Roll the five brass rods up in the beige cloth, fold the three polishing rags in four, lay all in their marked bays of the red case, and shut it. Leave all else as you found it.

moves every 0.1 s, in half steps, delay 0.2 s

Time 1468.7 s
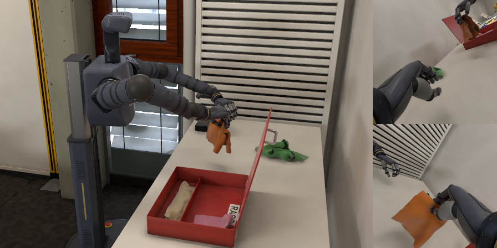C522 R536678686535586537573450547000t515543624i521556626m504554625r487548622l473550610e458610602 L554710783522581445454558567018t515470624i521437625m504437625r488436621l472434609e463663851

R483500459494524506500e466512480
R484500461494524506500e469512483
R485500462496524505500e473510485
R487500461496524505500e478512490
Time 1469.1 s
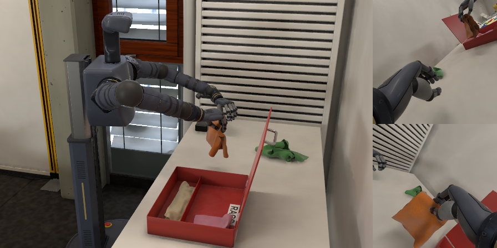C522 R533678676539588528582454533000t515543624i521556626m504554625r487548622l473550610e449614597 L554710783522581445454558567018t515470624i521437625m504437625r488436621l472434609e463663851

R487500461496526505500e477512488
R484500461496526505500e477514488
R484500461494524506500e475518484
R484498461495524503500e479524487
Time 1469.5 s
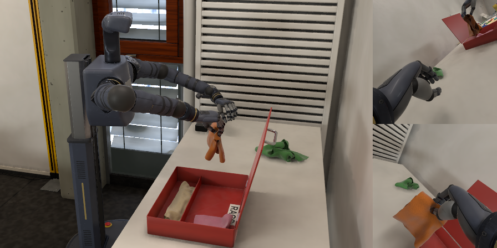C522 R530678667540590517589457518000t515543624i521556626m504554625r487548622l473550610e443616594 L554710783522581445454558567018t515470624i521437625m504437625r488436621l472434609e463663851

R483500459496524505500e476528486
R484500456496524505500e477528488
R483500454496524505500e474530487
R481502446497522506500e464540486
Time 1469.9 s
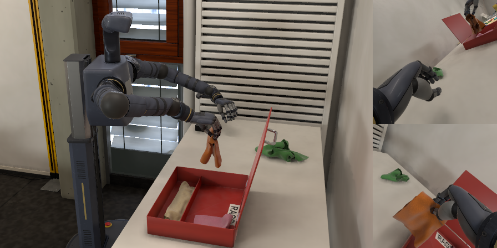C522 R526678657539592507592461502000t515543624i521556626m504554625r487548622l473550610e438622591 L554710783522581445454558567018t515470624i521437625m504437625r488436621l472434609e463663851

R479508438497518511500e455552486
R477514435497518511500e451552487
R478520437499518510500e457542493
R483524454498518508500e479524496
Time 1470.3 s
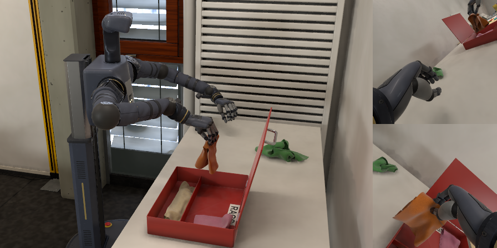C522 R522679645534594499593466488000t515543624i521556626m504554625r487548622l473550610e430631587 L554710783522581445454558567018t515470624i521437625m504437625r488436621l472434609e463663851

R491528473498514508500e500510500
R498540488500508507500e509506500
R500552496501504506500e513504499
R500550500500500504500
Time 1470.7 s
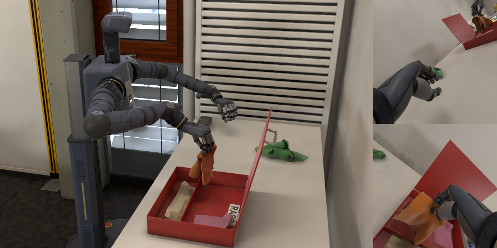C522 R518684635527596494593472477000t515543624i521556626m504554625r487548622l473550610e424637586 L554710783522581445454558567018t515470624i521437625m504437625r488436621l472434609e463663851

R500538500
R500520500
hold
hold
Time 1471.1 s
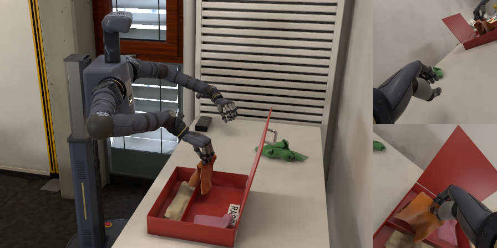C522 R518694634524597494594475475000t515543624i521556626m504554625r487548622l473550610e427638587 L554710783522581445454558567018t515470624i521437625m504437625r488436621l472434609e463663851

R500500500
hold
hold
hold
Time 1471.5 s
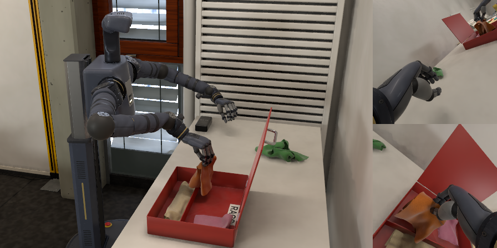C522 R518695634524597494594475475000t515543624i521556626m504554625r487548622l473550610e427638587 L554710783522581445454558567018t515470624i521437625m504437625r488436621l472434609e463663851

hold
hold
R494504501502500503500
R489510504502500508500
R487516505502500512500
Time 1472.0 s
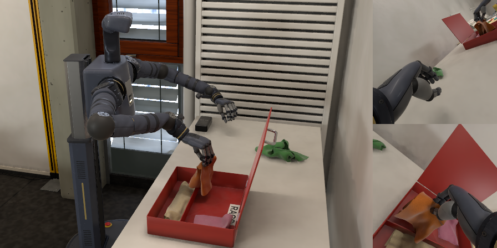C522 R518695634524597494594475475000t515543624i521556626m504554625r487548622l473550610e427638587 L554710783522581445454558567018t515470624i521437625m504437625r488436621l472434609e463663851

R490522503503500514500
R497528499503500514500
R505530497503500510500
R512526498501500506500
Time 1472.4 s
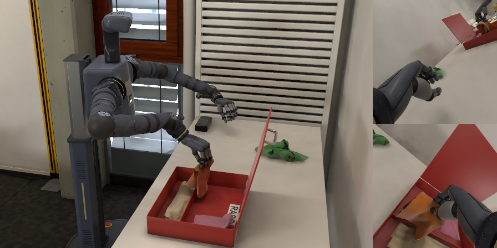C522 R515699635516599496595483475000t515543624i521556626m504554625r487548622l473550610e428638587 L554710783522581445454558567018t515470624i521437625m504437625r488436621l472434609e463663851

R516520496
R522516494500500500500
R526514492
R528514493499500498500e520508502
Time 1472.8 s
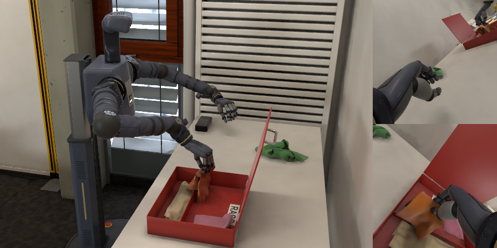C522 R517705634510599497596489475000t515543624i521556626m504554625r487548622l473550610e432637587 L554710783522581445454558567018t515470624i521437625m504437625r488436621l472434609e463663851

R528514493
R526514492501500497500
R526514492
R524516493
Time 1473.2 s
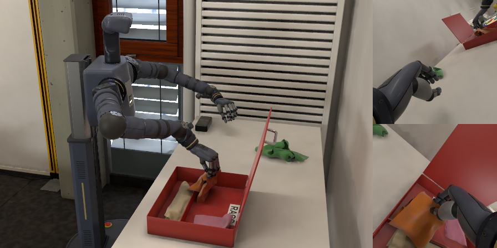C522 R523708633511599497596489475000t515543624i521556626m504554625r487548622l473550610e437638588 L554710783522581445454558567018t515470624i521437625m504437625r488436621l472434609e463663851

R525516495
R524518493
R524518493
R524516493
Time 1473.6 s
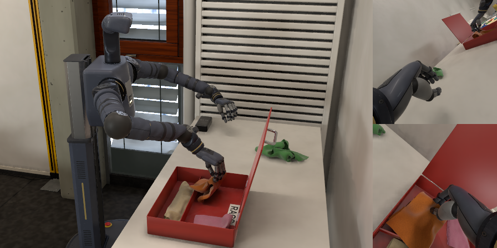C522 R529712631512599497596488475000t515543624i521556626m504554625r487548622l473550610e441638589 L554710783522581445454558567018t515470624i521437625m504437625r488436621l472434609e463663851

R522518494498500501500
R522518494
R522520494
R522520494501500502500
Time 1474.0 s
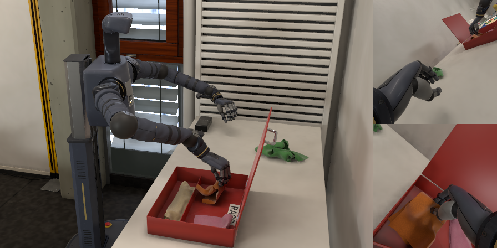C522 R534716630511599497596488475000t515543624i521556626m504554625r487548622l473550610e446639591 L554710783522581445454558567018t515470624i521437625m504437625r488436621l472434609e463663851

R522520494
R519522494
R519524496
R519522496
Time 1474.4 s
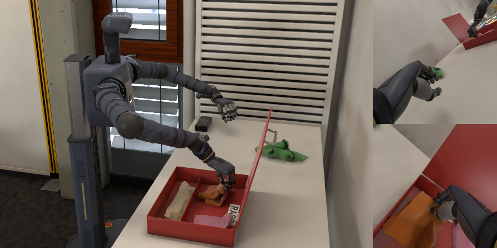C522 R539720628510599497596489475000t515543624i521556626m504554625r487548622l473550610e451640593 L554710783522581445454558567018t515470624i521437625m504437625r488436621l472434609e463663851

R518522495
R513520495
R508514498
R504506500
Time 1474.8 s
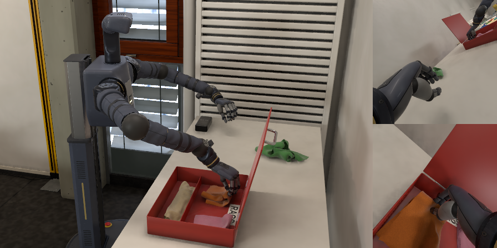C522 R543725627510599497596489475000t515543624i521556626m504554625r487548622l473550610e455642595 L554710783522581445454558567018t515470624i521437625m504437625r488436621l472434609e463663851

hold
hold
R497502499499500498500t503524489
R496504500500500496500t502516493i500489496m501497498r500504500l499503500
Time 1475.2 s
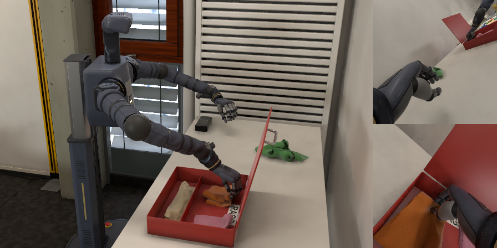C522 R545727627511599497596489475000t515543624i521556626m504554625r487548622l473550610e456643595 L554710783522581445454558567018t515470624i521437625m504437625r488436621l472434609e463663851

R496504500499500494500t501500498i500499498m500504499r500511501l499507500
R497504502499500494500t500489500i500506499m500509500r500517501l499516501
Rt500487501i499507499m500509500r500512500l500512500
R500500500499500498500t500487501i500508500r500506499
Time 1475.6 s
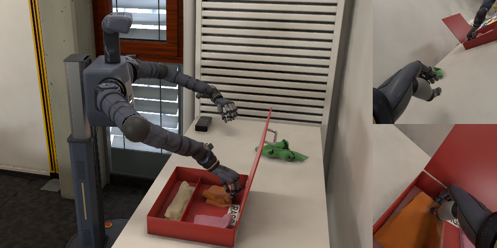C522 R544728627514599496596486475000t515542623i521557625m504556625r487555623l472555610e455644595 L554710783522581445454558567018t515470624i521437625m504437625r488436621l472434609e463663851

Rt500494501i500503501l501503499
Rt500499500
Ri500499500l500501500
Rm500499500
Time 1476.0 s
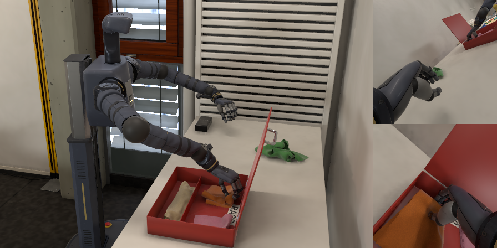C522 R544728627515599496596484475020t515529624i521564625m504564625r487564622l472565609e455644595 L554710783522581445454558567018t515470624i521437625m504437625r488436621l472434609e463663851

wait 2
R502498499500500496500t500497500i500503500m500503500r500503500l500503500
R503496498498500492500
R504496500497500486500e497504499
R506494499495500482500
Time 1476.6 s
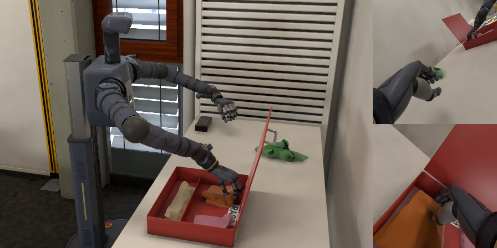C522 R544728627517599496595483475019t515530624i521564625m504563625r487564622l472566609e455645595 L554710783522581445454558567018t515470624i521437625m504437625r488436621l472434609e463663851

R505494497495500482500
R505494497496500481500
R504494500496500481500
R502494499496500481500
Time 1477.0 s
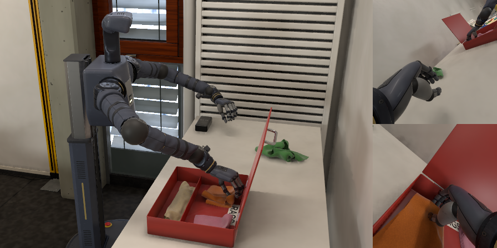C522 R546727627528596492593471476024t515527624i521566625m504566625r487567622l472569609e454646594 L554710783522581445454558567018t515470624i521437625m504437625r488436621l472434609e463663851

R503494501496500481500
R502496499495500482500
R502496499496500484500
R500498500499500489500
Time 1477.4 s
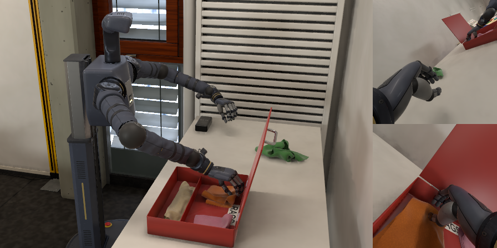C522 R547725626541591490588458477024t515527624i521566625m504566625r487567622l472569609e452650594 L554710783522581445454558567018t515470624i521437625m504437625r488436621l472434609e463663851

R500500500499500494500
R500500500
hold
hold
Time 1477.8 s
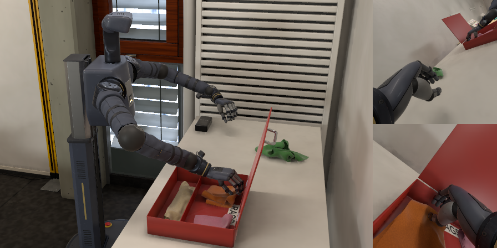C522 R548724626549586488584450478024t515527624i521566625m504566625r487567622l472569609e451652594 L554710783522581445454558567018t515470624i521437625m504437625r488436621l472434609e463663851

R496494500t500492500i500508500m500508500r500508500l500508500 L501498497500498500500t500509500i500491500m500491500r500491500l500491500
R492486502 L503496494500496500500t500516500i500484500m500484500r500485500l500487500
R486476503 L506494490501494502500r500485500l500487500
R481470506499500498500 L507494484503492501500l500491500
